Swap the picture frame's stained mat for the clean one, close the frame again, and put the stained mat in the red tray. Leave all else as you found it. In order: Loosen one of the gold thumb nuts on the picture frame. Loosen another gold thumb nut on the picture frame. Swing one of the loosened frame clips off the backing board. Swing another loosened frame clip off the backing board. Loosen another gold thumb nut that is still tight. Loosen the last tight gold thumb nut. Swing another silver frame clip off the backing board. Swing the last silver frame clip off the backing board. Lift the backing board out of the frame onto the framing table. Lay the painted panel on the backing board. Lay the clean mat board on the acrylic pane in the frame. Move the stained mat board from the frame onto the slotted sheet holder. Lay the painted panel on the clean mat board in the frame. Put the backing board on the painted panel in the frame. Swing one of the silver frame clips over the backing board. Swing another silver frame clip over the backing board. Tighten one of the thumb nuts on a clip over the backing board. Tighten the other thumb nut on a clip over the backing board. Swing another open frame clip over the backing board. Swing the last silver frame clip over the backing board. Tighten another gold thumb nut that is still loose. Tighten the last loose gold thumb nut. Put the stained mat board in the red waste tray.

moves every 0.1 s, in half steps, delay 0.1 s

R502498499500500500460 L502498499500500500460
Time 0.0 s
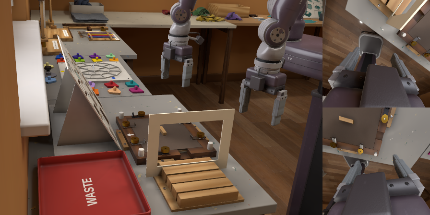C522 R516601563500600500433500575094e546480563 L571598489499600500433500575094e606480491

R505490488500512500460 L504496499500512500460
R508478472500528500460 L510492497500530500460
R514460445500552500482 L517488493500556500482
R518446419500574500500 L522482489500584500500
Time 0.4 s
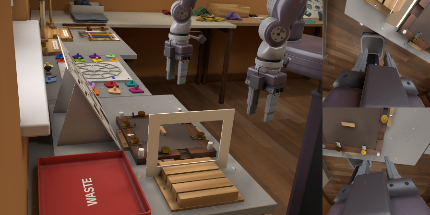C522 R517598559500600500445500583040e547478561 L572598489500600500445500584040e606480490

R523442402500586500500 L525480488500598500500
R524446396500588500500 L529482486502602499500
R522454392498582501500 L531484484502604499500
R524460390497576499500 L532484483500604500500
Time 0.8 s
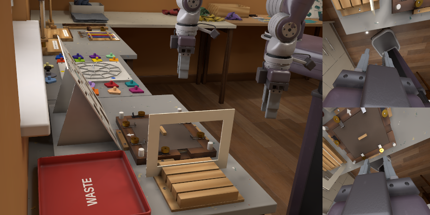C522 R521587538500600501503499600040e556471550 L577594486500600501514499599040e610476489

R523462388497568499500 L536484482500604500500
R525466387497562499500 L539484479500604500500
R524470385498560501500 L543486478500604500500
R524474383498560501500 L543488478500604500500
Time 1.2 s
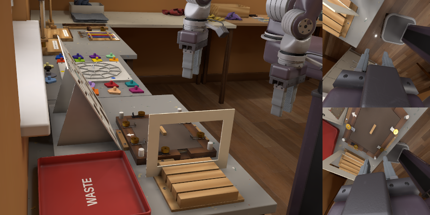C522 R525580515500600501550499586040e563469540 L584591482500600501579500562040e615472486

R526478383497564499500 L539492479500604500500
R526484383497570499500 L534496483500604500500
R523490381498580501500 L531498486500604500500
R523496381498590501500 L527498487500604500500
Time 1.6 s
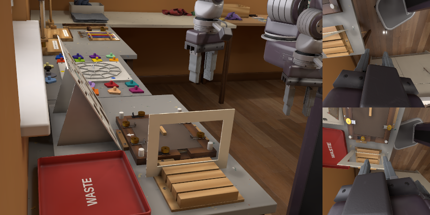C522 R530576490500600501585499552040e566471528 L592590478500600501599500490040e620469484

R523498394498592501500 L524498488500598500500
R519498408498586501500 L520498491500588500500
R514500433498566501500 L515498495500568500500
R508500460497544499500 L510500497500542500500
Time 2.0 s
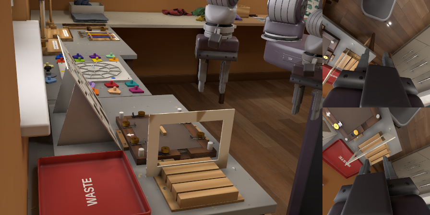C522 R534575468500600501600500491040e568478516 L597589475500600500571500429040e623468482

R505498482497522499500 L504500499500520500500
R503498495498508501500 L503498501500508500500
hold
hold
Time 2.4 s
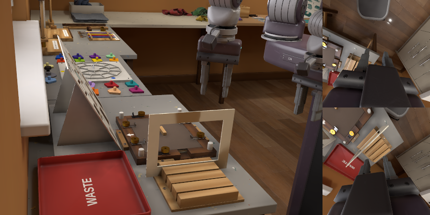C522 R535575465500600500597500476040e568480513 L597590475500600500560500420040e623468482

hold
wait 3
L503498503
hold
L501498502
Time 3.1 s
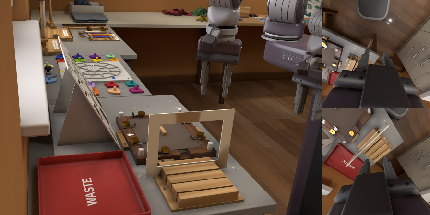C522 R535575465500600500597500477040e568480513 L598590475500600500560500420040e623468482

hold
B500499499
B503494490
B506486476
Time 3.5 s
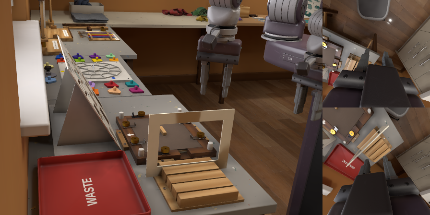C522 R534575465500600500597500476040e568480513 L597589475500600501560500420040e623468482

B510476460
B513468446
B515462436
L499498504 B516458430
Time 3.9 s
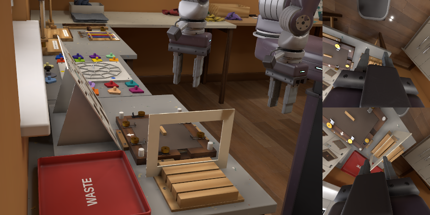C522 R515576485500600500593500464040e556480526 L579589487500600501549500413040e608468489

R505496503 B516457429
B515459432
B514464439
B512471450
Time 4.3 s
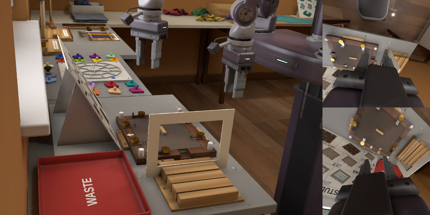C522 R490575523500600500584500446040e540480554 L553589511501600500530500405040e583468507

B508479464
B504488480
hold
hold
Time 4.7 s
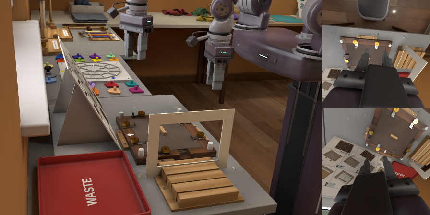C522 R482576541501600500579499438040e533480570 L543589524501600500521500402040e570468519

hold
hold
hold
hold
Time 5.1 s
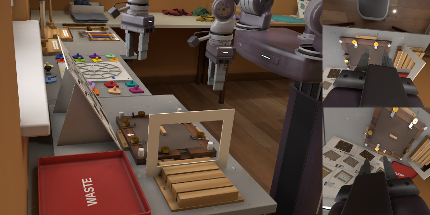C522 R483575540500600500579500438040e533480570 L544589523500600500521500402040e570468519

hold
hold
hold
R502506499e498510501 L502506499e498508501
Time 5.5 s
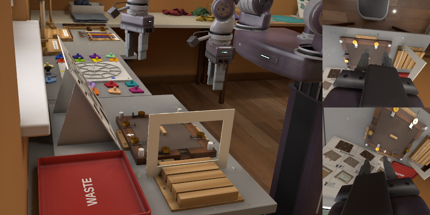C522 R483575540500600500579500438040e533480570 L544589523500600500521500402040e570468519

R501520502e498524501 L501520502e498522501
R501536502e498538501 L501536502e498538501
R503546501e497546499 L502548499e496548499
R502552499e497550497 L502552499e492552501
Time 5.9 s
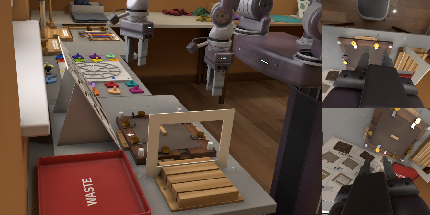C522 R482581540500600500579500438040e533485570 L544595523500600500521500402040e570472519

R502548499e497548499 L502550499e494548500
R503542501e500544500 L503542501e500544500
R503540501e500544500 L503540501e502542499
R503540501e500544500 L503540501e500544500
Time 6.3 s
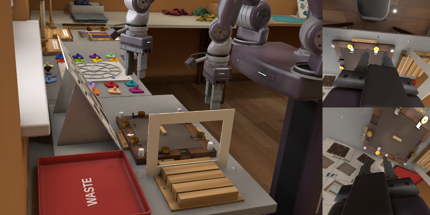C522 R482592540500600500579500438040e532495570 L544606523500600500521500402040e569482519

R502542499e497544499 L502542499e500544500
R502540499e500542500 L502540499e500542500
R502536499e500542500 L502536499e502538499
R503526501e503536503 L503526501e510534499
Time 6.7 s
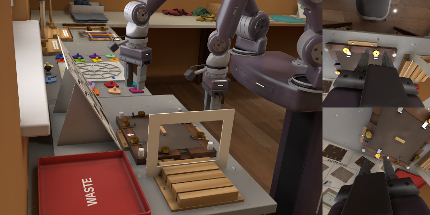C522 R482601540500600500579500438040e532504570 L544615523500600500521500402040e569492519

R503512501e503520501 L501512502
hold
hold
hold
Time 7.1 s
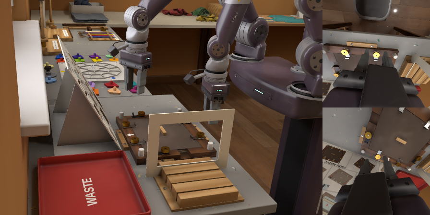C522 R483603540500600500579500438040e533508570 L544617523500600500521500402040e570496519

L502500499
R502498499500500500496 L502500499500500500496
R494502489500502500500 L497500497500502500500
R486510477500506500500 L489500493500504500500
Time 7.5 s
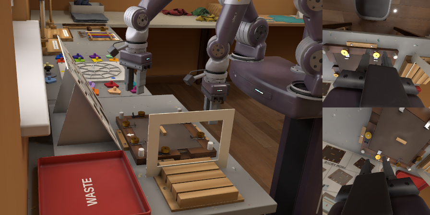C522 R482604540500600500579500438036e533508570 L544618523501600500521500402036e570496519

R482540470500508500500 L480508490500506500500
R483570472 L475520487500506500500
R487584479499504503500 L477526488501506502500
R491578484499504503500 L483528493
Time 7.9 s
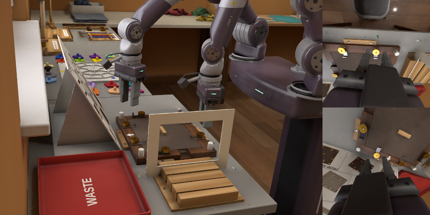C522 R479614534501600500576500435036e528517566 L539621521501600501517500401036e567498517

R497556490 L492522496498502501500
R501536496500502500500 L497514499498502501500
R502516499
hold
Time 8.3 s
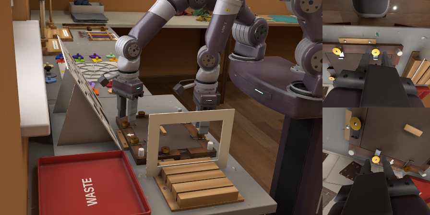C522 R478625532501600501574500433036e525526562 L537625520500600500515500401036e562502517

hold
hold
hold
R503510501 L502510499
R503520501499500503496 L502520499500500500496
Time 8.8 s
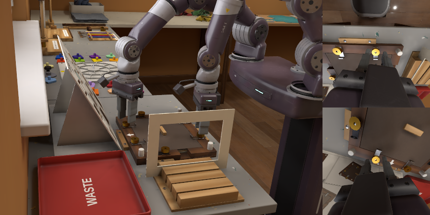C522 R478626532500600500574500433036e525526562 L537625520500600500515500401036e562502517

R503518501 L500518500
R501506502500500500468 L500508500500500500468
R503500501
hold
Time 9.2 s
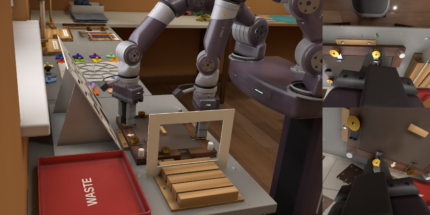C522 R478629532500600500574500433023e524528562 L537628520500600500515500401024e560505517

hold
R503500501500492500500 L503500501501492502500
R503500501500450500500 L503500501501452502500
R503500501500406500500 L503500501500406500500
R503500501500384500500 L503500501500382500500
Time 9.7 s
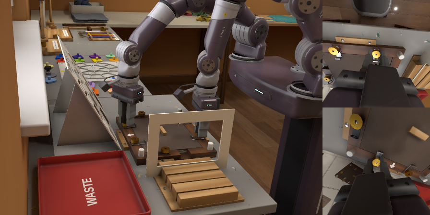C522 R478629532500600500583500444023e524528562 L537628520500600500528500404023e560505517

R504500499500380500500 L503500501500380500500
R504500499500378500500 L503500501500380500500
R504498501500378500500 L501500502500380500500
R504498501500378500500 L501500502497378499500
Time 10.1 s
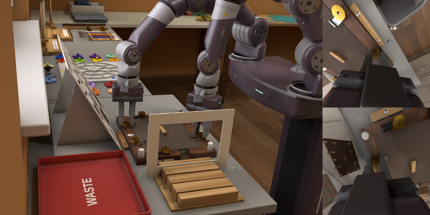C522 R477629532500600500596500527023e524528562 L537628520500600500591501460023e560505517

R504498501499380498500 L501500502497378499500
R504498501499380498500 L501500502500380500500
R504498501500378500500 L501500502501380502500
R505498503500378500500 L501500502501378502500
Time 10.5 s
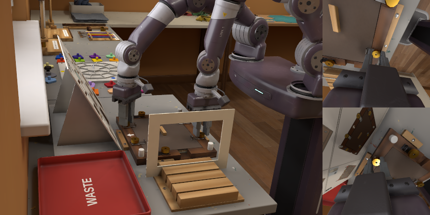C522 R477629532500600500540500592022e524528562 L537628520500600500589500545023e560505517

R505498503502380499500 L501500502500380500500
R505498503502380499500 L500500500498380501500
R505500503502378499500 L500500500498378501500
R505500503502378499500 L500500500498378501500
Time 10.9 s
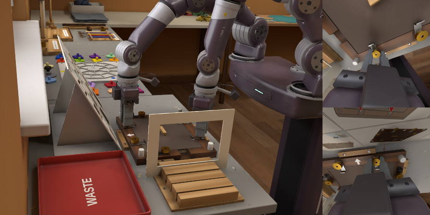C522 R477629532500600500454500589022e524528562 L537628520500600500521500598023e560505517

R505500503502380499500 L500500500498380501500
R505498503502380499500 L500500500498380501500
R505498503500378500500 L500500500498378501500
R503498503500378500500 L500500500498378501500
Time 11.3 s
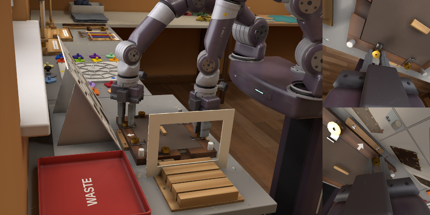C522 R477629532500600500402500521022e524529562 L537628520500600500438500578023e560505517

R503500503500380500500 L500500500498380501500
R503500503501380502500 L500500500498380501500
R503498503501378502500 L500500500498378501500
R503498503500378500500 L500500500500380500500
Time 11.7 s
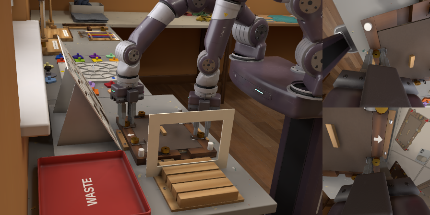C522 R477629532500600500422500437022e524529562 L537628520500600500400500501023e560505517

R503500503500378500500 L502500499500380500500
R503498503500380500500 L502500499498380501500
R503498501500388500511 L502500499497388499510
R503498501500428500500 L502500499500428500500
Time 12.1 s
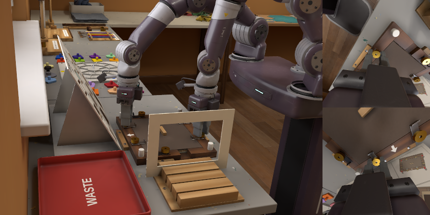C522 R477629532500600500499500400022e524528562 L537628520500600500436500423023e560505517

R503498501500472500500 L502498499500472500500
hold
R503498501500508500500 L501498502500510500500
R501496502500550500500 L501496502500550500500
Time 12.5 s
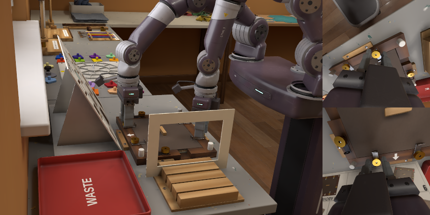C522 R478629532500600500531500405033e524528562 L537628520500600500464501407033e560505517

R500494500501594502500 L503494501500594500500
R502490499501616502500 L502492499501616502500
R504492501500620500500 L502492499501620502500
R503494501500620500500 L500494500500620500500
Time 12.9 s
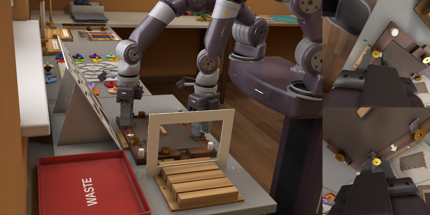C522 R478628532500600500475500403033e525528562 L537627520500600500419500442033e561504517

R501496502500620500500 L501498502500620500500
R500498500500620500500 L501498502502620499500
R502498499500620500500 L502498499502620499500
R502498499500620500500 L502498499500620500500
